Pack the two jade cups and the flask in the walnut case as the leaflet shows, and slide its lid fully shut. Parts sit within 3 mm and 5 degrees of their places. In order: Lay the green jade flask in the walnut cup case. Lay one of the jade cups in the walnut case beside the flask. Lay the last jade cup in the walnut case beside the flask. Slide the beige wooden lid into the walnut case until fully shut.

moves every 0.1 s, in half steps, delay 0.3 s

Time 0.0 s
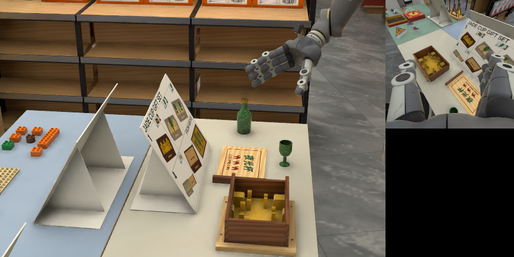C525 R559657660434546440434503575152t500408676i530590678m500590678r470590678e636553642

hold
Ri500503499r500503499
Ri500513494r500513494
Ri500520490r500520490
Ri500528483r500528483
Ri500522485r500522485
Ri500512491r500512491
Ri500506495r500506495
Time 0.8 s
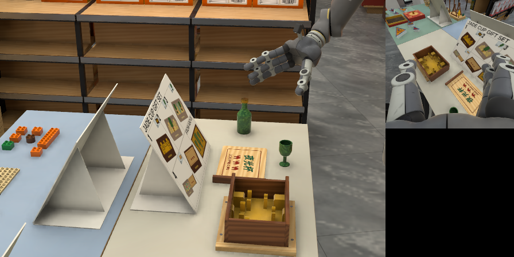C525 R559657660434546440434503575152t500408676i530606671m500590678r470606671e636553642

Ri500503497r500503497
Rt500501500m500499500
R500504507502502499500t500509500m500491500
R498512518502506499500t500512500m500488500
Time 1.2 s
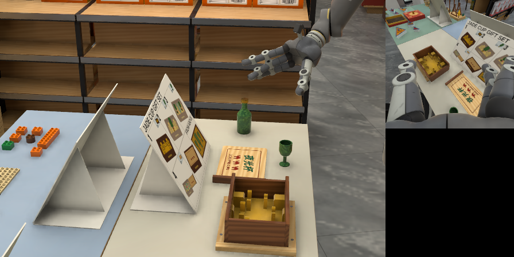C525 R559657660434546440434503575152t500407676i530623659m500590678r470623659e636553642

R497528544503510498500t500511499m500489499
R497548573508514497500t500509499m500490499
R497558590509518496500t500508500m500489500
R499564596509522496500t500507500m500488500
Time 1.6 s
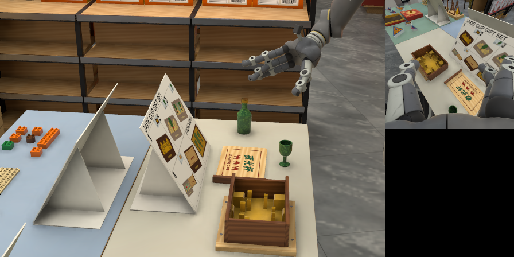C525 R559659663432547443436502577139t500417677i530621660m500580679r470621660e636553642

R500564598509524496500t500507500m500489500
R501566599510524498500t500507500m500495500
R504566600509524499500t500507500m500497500
R503566598507524500500m500499500
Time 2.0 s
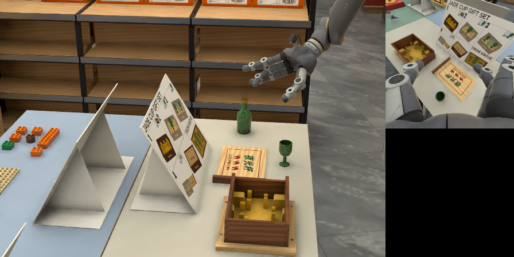C525 R559672684427552455448499585117t500426676i530621660m500566678r470621660e632560653

R503566598505524504500t500502500i500502498m500488500r500502498
R505566599503524505500i500504497m500499500r500504497
R507568600500524507500t500504500
R505568599498522511500
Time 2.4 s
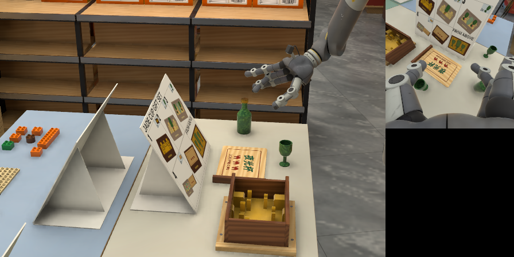C525 R559687706421554471462495593106t500433676i530621660m500562678r470621660e630571664

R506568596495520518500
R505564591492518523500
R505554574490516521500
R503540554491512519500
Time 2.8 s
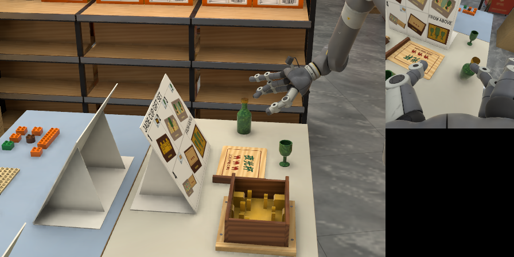C525 R560702728414548482477495597102t500435676i530624657m500561678r470624657e631588678

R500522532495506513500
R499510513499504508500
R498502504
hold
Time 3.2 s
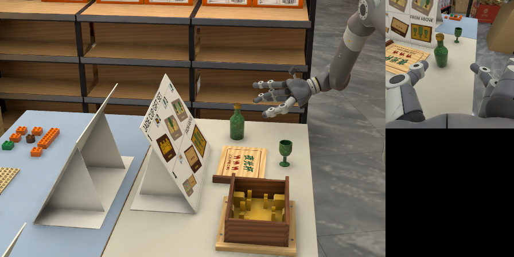C525 R561713743407533487486500599101t500436676i530625657m500561678r470625657e637611690

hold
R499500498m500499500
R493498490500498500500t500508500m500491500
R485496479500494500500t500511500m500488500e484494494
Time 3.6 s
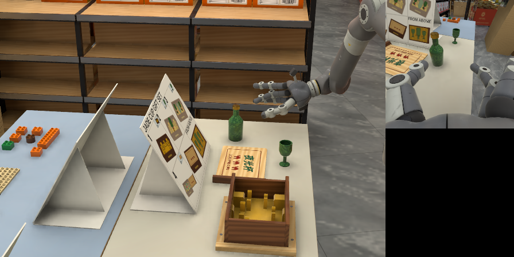C525 R561713744406531488487500599101t500436676i530625657m500561678r470625657e638615691

R475494464500484500500t500511500m500495500
R465494454500478500500m500495500
R466500462500480500500t500499500i500498501m500492500r500498501
R477504477499486498500t500496500i500500499m500497500r500500499
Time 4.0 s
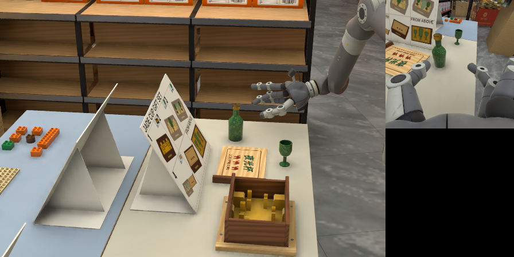C525 R559713740406531485484500599086t500443676i530625657m500552678r470625657e636614691

R488504489500492500500t500500499i500501499m500499500r500501499
R495504496t500510499i500498502m500488499r500498502
Rt500503500i500501500m500501500r500501500
Rt500502500
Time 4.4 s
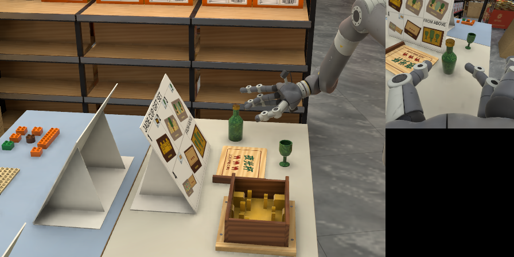C525 R552713733409531472471500596080t500445676i530624657m500548678r470624657e632616690

R500498500
hold
R497502500t500504500m500495500
R487510495t500505500m500495500
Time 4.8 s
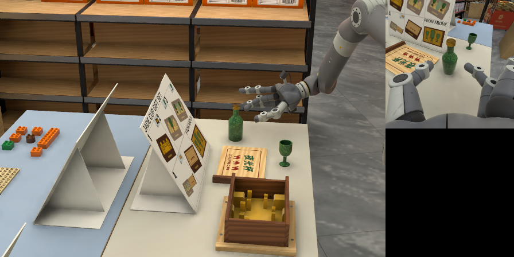C525 R552713733409531472470499596074t500449676i530625657m500547678r470625657e632617690

R473518489t500505500m500495500
R458528485t500505500m500497500
R449536482t500506499i500499501m500491499r500499501
R455532485t500502500i500499500m500499500r500499500
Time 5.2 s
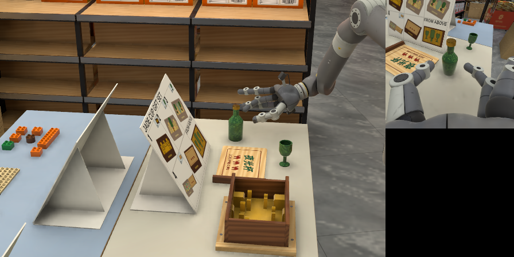C525 R550715732409531472470499596069t500452676i530625657m500544678r470625657e631617690

R468524488t500501500
R481514494i500501499r500501499
R491508497i500503497r500503497
Ri500503497r500503497
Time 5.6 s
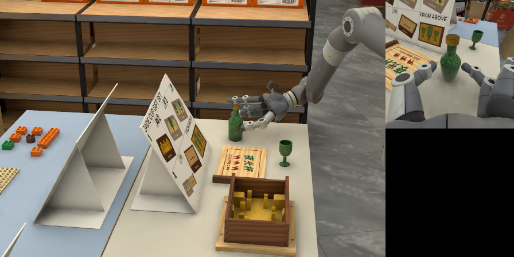C525 R540722729409531472470500595059t500456676i530623659m500539678r470623659e626624690

R499500498i500505496r500505496
hold
Ri500505496r500505496
Rt500504500m500496500
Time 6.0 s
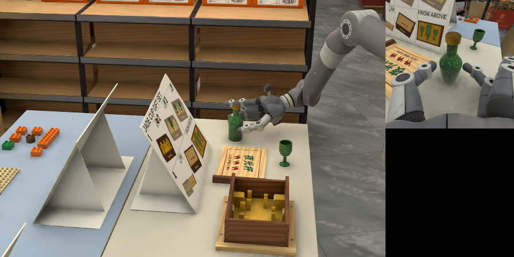C525 R538723728409531472470499596062t500456676i530620661m500542678r470620661e624626689

Rt500512500m500488500
Rt500512500m500488500
Rt500508500m500493500
Rt500502499i500498501m500493498r500498501
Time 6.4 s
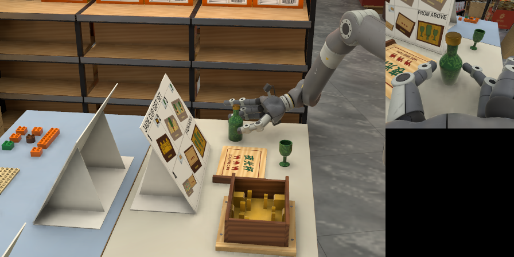C525 R538723728409531472471499596059t500458676i530624657m500540678r470624657e624625689

Rt500510496i500495504m500479493r500495504
Rt500519494i500493506m500468488r500493506
Rt500520494i500492506r500492506
R500496500t500523493i500492506m500467488r500492506
R500484500i500492506r500492506
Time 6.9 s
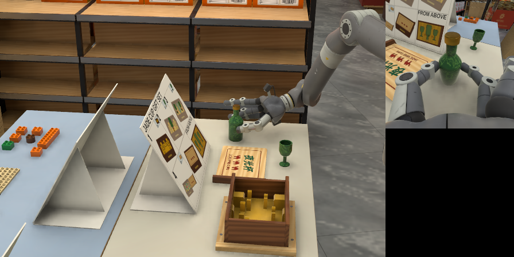C525 R538723728409531472471499596046t500464675i530621660m500533678r470621660e624625689

R500470497503496498500i500492505r500492505
R498468490520486491500i500492505m500467489r500492505
R493474476537474484500i500492505r500492505
R488472455548468481500i500492505r500492505
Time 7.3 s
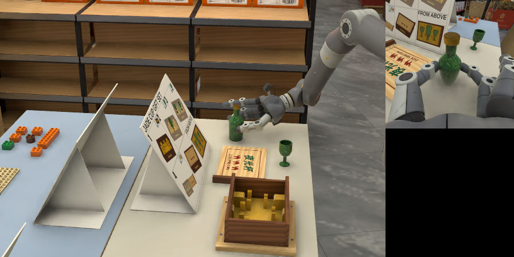C525 R538722728409531472471500596045t500465675i530613666m500533677r470613666e624624689

R485468437551466479500i500492505r500492505e455400446
R485464423551464482500e452396431
R484464414549462483500
R486466407547462484500
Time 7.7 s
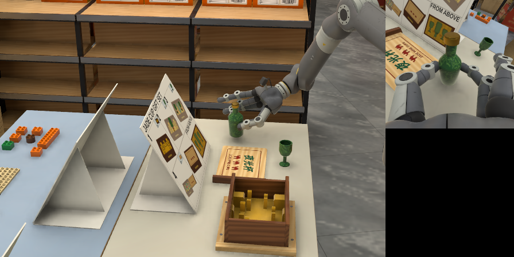C525 R536716721420551468451477584044t500465675i530602673m500533677r470602673e617604680

R487466402546462485500
R489468398542462487500
R489470393540462491500
R492474391539462493500
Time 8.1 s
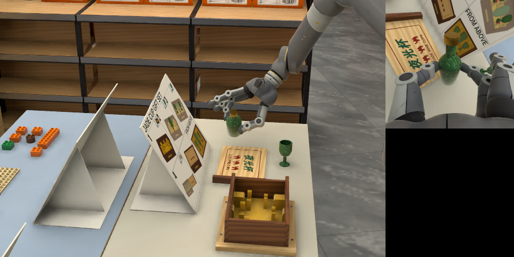C525 R534710704435570470430460559044t500465675i530598675m500532677r470598675e611587668

R495476389537460494500
R497478387535458495500
R500482385532458497500
R502484384530458501500
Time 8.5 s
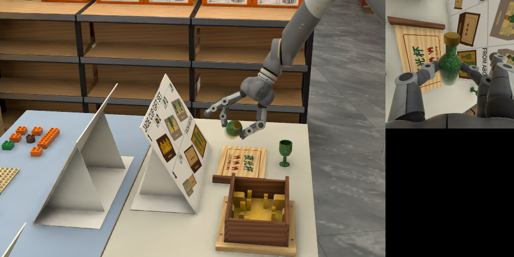C525 R532704681448582478415452521044t500465675i530598676m500532677r470598676e609570649

R505488384528456502500
R509492387526454502500e511472449
R511494387522454504500
R513498389519452506500
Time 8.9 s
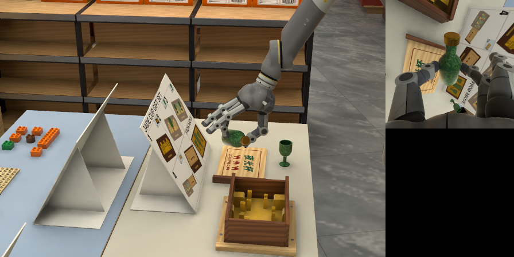C525 R531700656455588485414453480044t500465675i530598676m500532677r470598676e612559634

R516502394516450506500
R519508399512446506500
R520510403509446509500
R521514412504446509500
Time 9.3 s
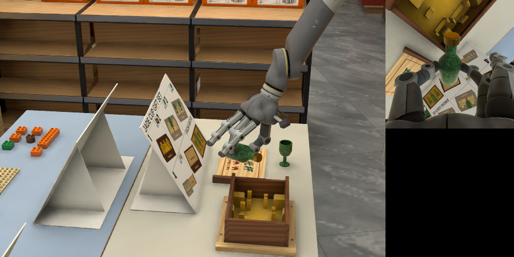C525 R533699630457589486430457443044t500465675i530598676m500532678r470598676e615554626

R524516422501446509500
R518514441500454507500
R512512462498468504500e492522537
R506508481497482502500e495518531
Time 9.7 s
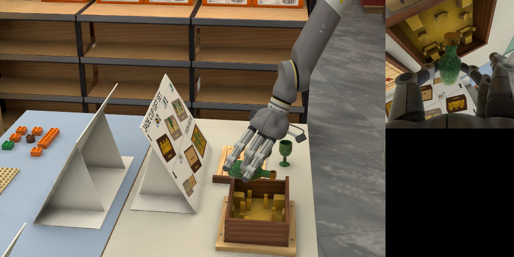C525 R538702608460588476462460416044t500465675i530598676m500532678r470598676e616556632

R504504495498494501500e500510517
hold
hold
hold
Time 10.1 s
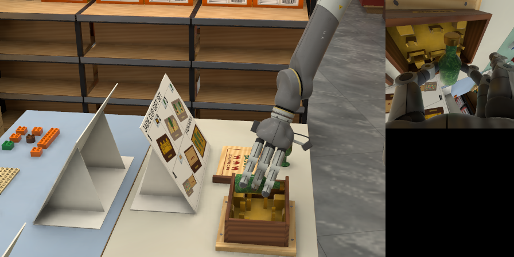C525 R541705598464587466487459409044t500465675i530598676m500532678r470598676e614560639

hold
R500510500
R498526501500500503500
R496542505
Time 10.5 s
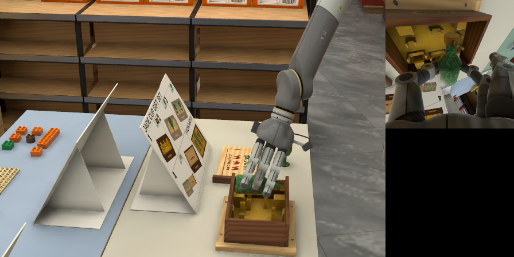C525 R541705598464587466488459410044t500465675i530598676m500532678r470598676e614561640

R497550507501502504500
R500554503
R501552502
R501542502
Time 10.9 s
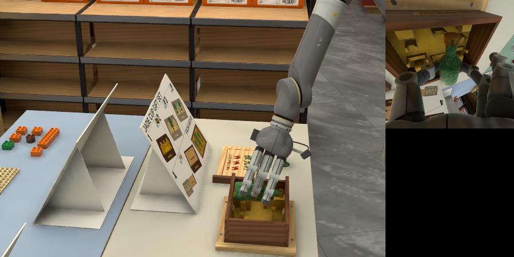C525 R540712599463586466488459410044t500465675i530598676m500532678r470598676e612568649

R500530500
R500516500
R503506500
R501502502
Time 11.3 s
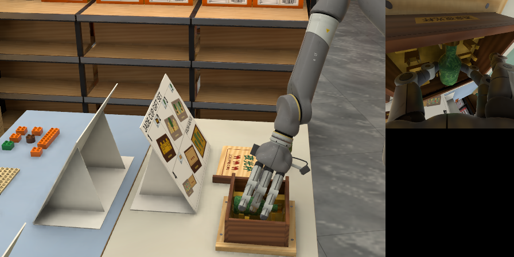C525 R540723599462586466488459410044t500465675i530598676m500532678r470598676e608583663

hold
hold
hold
Rt500512497m500483495
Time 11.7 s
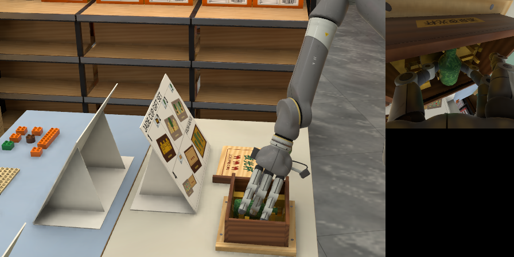C525 R540725599462586466488459410044t500465675i530598676m500532678r470598676e608586665

R500496500t500501500m500499500
R500494500t500498500m500501500
R501494502t500497500m500502500
R501494502t500497500m500502500
R501492502
R502480503
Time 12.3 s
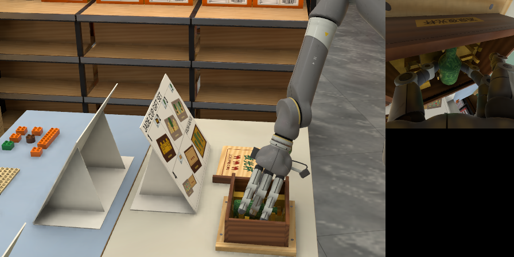C525 R540725599462586466488459410049t500462676i530598676m500534678r470598676e608586664

R505464507
R508440511499502498500
R509420516498504497500
R513424518491514487500i500513492m500502500r500513492e532400395
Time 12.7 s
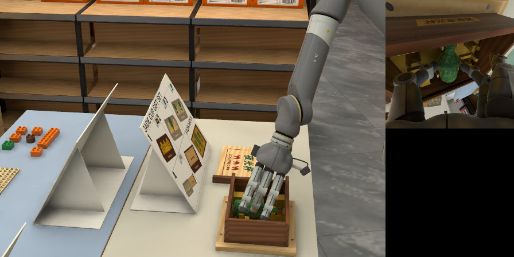C525 R541721599462586466488459410052t500461676i530598676m500536678r470598676e610580661

R512440521482528474500i500520487r500520487e517420388
R509450528475536468500i500520487r500520487e510444405
R512456535472540466500i500515489r500515489e508466438
R518464543466544465500i500508493r500508493e507486475
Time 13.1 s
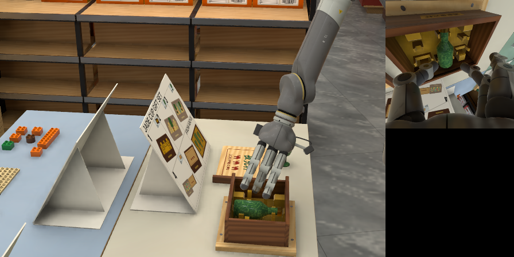C525 R543705603464587465477456413053t500460676i530604672m500537678r470604672e617560641

R523474550464546466500i500504496r500504496e505498504
R525482556464544469500i500504496r500504496e504506524
R528488561461544471500i500505496r500505496e505514538
R531494566460546474500
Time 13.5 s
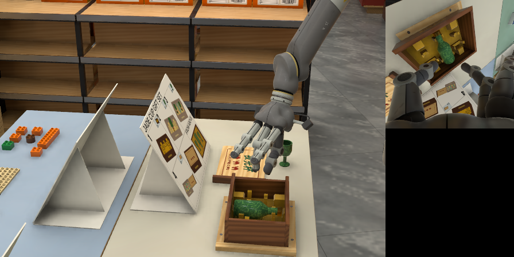C525 R546697610472586456445449434054t500460676i530621660m500538678r470621660e619555633

R535500568460546477500i500504496r500504496
R539506573459546483500
R541512576458546485500i500501499r500501499
R545518578458546488500
